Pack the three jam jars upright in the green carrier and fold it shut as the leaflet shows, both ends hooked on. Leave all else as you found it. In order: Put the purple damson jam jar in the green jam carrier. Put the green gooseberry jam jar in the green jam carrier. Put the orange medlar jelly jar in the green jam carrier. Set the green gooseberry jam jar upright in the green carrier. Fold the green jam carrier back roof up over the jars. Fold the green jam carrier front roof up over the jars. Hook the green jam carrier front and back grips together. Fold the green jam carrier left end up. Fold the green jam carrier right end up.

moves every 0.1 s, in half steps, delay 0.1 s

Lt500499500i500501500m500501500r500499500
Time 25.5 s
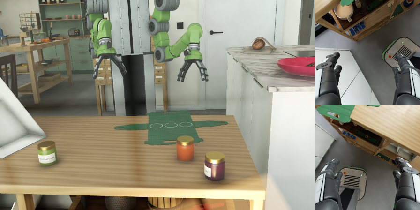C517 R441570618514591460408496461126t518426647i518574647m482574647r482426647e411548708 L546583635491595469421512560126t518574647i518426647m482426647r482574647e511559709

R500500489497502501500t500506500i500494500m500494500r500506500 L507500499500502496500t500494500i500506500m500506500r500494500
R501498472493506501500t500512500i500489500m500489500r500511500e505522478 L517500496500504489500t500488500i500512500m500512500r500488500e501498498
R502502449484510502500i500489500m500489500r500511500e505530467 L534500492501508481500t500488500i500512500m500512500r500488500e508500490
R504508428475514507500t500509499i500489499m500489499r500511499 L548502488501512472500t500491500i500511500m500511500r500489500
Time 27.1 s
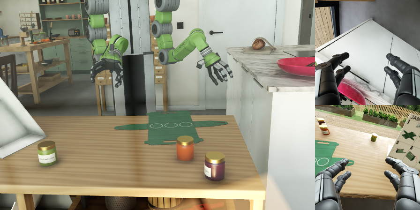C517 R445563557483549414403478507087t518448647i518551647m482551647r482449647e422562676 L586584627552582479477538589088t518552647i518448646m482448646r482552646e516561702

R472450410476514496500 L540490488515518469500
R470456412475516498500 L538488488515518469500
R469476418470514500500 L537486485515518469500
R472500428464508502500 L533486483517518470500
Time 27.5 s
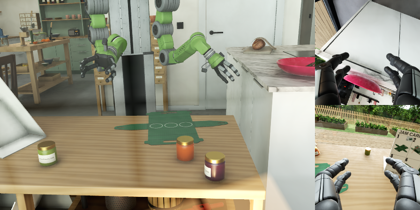C517 R439554537474534409404483521088t518448647i518551647m482551647r482449647e428561662 L595581624567571480497530595088t518552647i518448646m482448646r482552646e517562700

R472522436462502504500 L531482483518518468500
R473532441462494504500 L529480482518518468500
R475544455466484503500 L526480478517518470500
R477558471472474504500 L524480478519518471500
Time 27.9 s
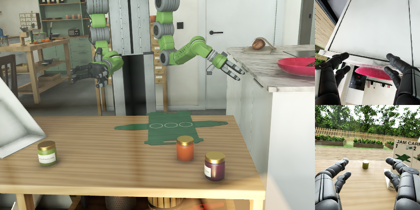C517 R434558523474508404404487525088t518448647i518551647m482551647r482449647e428562657 L603577620579558479515515598088t518552647i518448646m482448646r482552646e518563699

R484566487482466501500 L523478477519520471500
R490564498493462501500 L519480475519520471500
R496554505502462501500 L516480476516518472500
R499538508506464500500 L512480477515516474500
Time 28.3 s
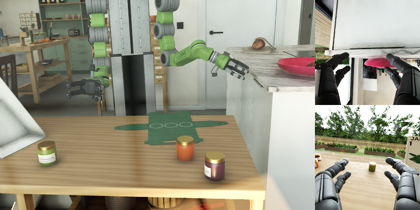C517 R432570520498498400401488503088t518448647i518551647m482551647r482449647e424565658 L608573614586544474530496595088t518552647i518448646m482448646r482552646e519563697

R500520506509468499500 L512480477516514476500
R500508506513468499500 L511480474517516475500
R498502504520468500500e485462483 L508480471519518471500
R497500501528472501500 L505480467519518471500
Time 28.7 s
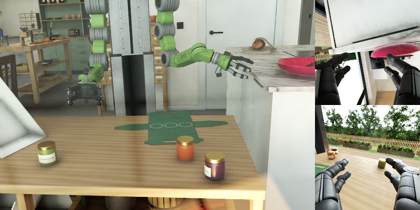C517 R433575521522506403403489478088t518448647i518551647m482551647r482449647e421560658 L610568608590531469539477589088t518552647i518448646m482448646r482552646e520563695

R496498500533478503500 L504480465520518472500
R496496505537484505500 L501480466520518472500
R495494507537490505500 L499480467520520472500
R495498511538496507500 L498480464519520471500
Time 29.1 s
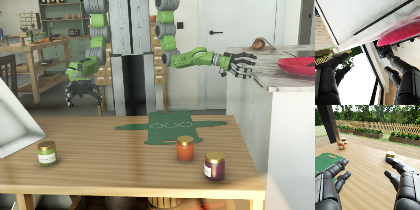C517 R432575521535529411408494462088t518448647i518551647m482551647r482449647e418551654 L611564600590517461543455579088t518552647i518448646m482448646r482552646e521563693

R494504515539502510500 L496480464519518471500
R496510520539506510500 L494482463520518474500
R497516523536508508500 L492484462520518472500
R498514521527506507500 L488484460520518472500
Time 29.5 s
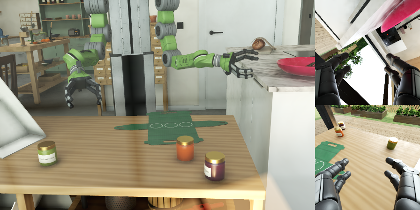C517 R431578525531555422407499462088t518448647i518551647m482551647r482449647e418544651 L610560591587505450541435564088t518552647i518448646m482448646r482552646e522563692

R498512514517504505500 L486486460520520472500
R499504508 L484486461519520471500
R500500504504502502500 L484488461519518471500
L481490462520518472500
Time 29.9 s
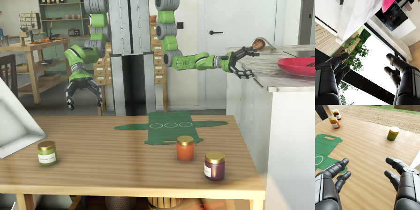C517 R431580527527564428406500465088t518448647i518551647m482551647r482449647e419541650 L607557581579496439533419548088t518552647i518448646m482448646r482552646e523563689

L481490462520518472500
L479490461520518472500
L478492460519520471500
L475494461519520471500
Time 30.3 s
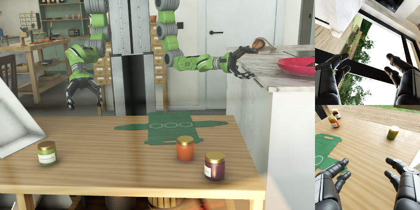C517 R431580527526565428406500466088t518448647i518551647m482551647r482449647e419541650 L602555572569490428519407531088t518552647i518448646m482448646r482552646e524562687

L476496464520518474500
L474498463520518472500
R499498502 L474498463519520471500
L473502465519520471500
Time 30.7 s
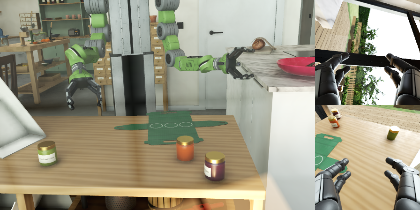C517 R431580527526565428406500466088t518448647i518551647m482551647r482449647e419541650 L597554563556488418501401515088t518552647i518448646m482448646r482552646e526562684

L473504467519518471500
L473504467519518471500
L473504467519520471500
L472506469519520471500
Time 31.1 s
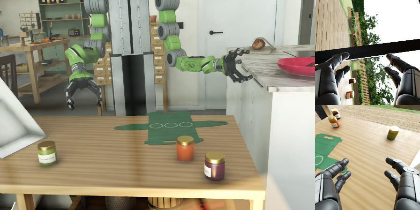C517 R431580527526565428406500466088t518448647i518551647m482551647r482449647e419541650 L590555555542490410481402502088t518552647i518448646m482448646r482552646e528561680

L471508471519520471500
L470510472519520471500
L472510473519520471500
L473510476518518473500
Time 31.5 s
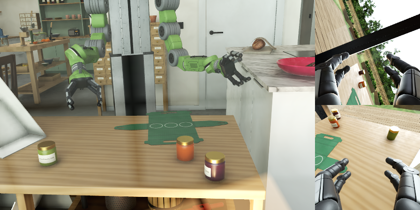C517 R431580527526565428406500466088t518448647i518551647m482551647r482449647e419541650 L584558548527495404459409493088t518552647i518448646m482448646r482552646e530560677

L472512478518520473500
L474512480517520470500
L475516481517520470500
L475514481519520471500
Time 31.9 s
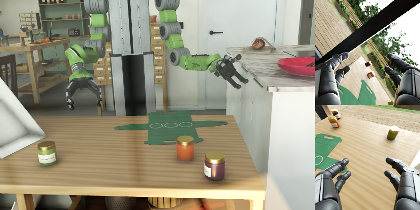C517 R431580527526565428406500465088t518448647i518551647m482551647r482449647e419541650 L578561543514504401439421489088t518552647i518448646m482448646r482552646e532559673

L476514484519520471500
L478516486516520472500
L479518489516520472500
L480518492519522471500
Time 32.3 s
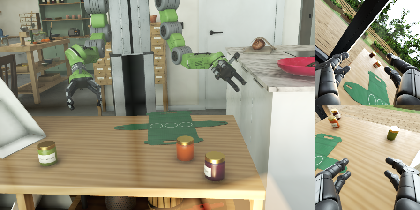C517 R431580527526565428406500466088t518448647i518551647m482551647r482449647e419541650 L572566539501515401423437490088t518552647i518448646m482448646r482552646e534556669

L483516493519522471500
L484516496518522473500
L484518496518520473500
L486516498518520473500
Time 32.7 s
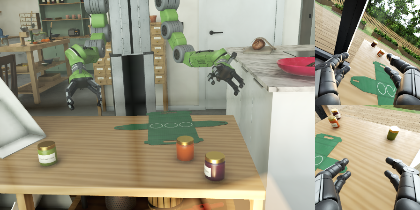C517 R431580527526565428406500465088t518448647i518551647m482551647r482449647e419541650 L568570537490529405410457496088t518552647i518448646m482448646r482552646e537554665

L487518501518522473500
L490516502518522473500
L492516503518522473500
L493516506519522471500
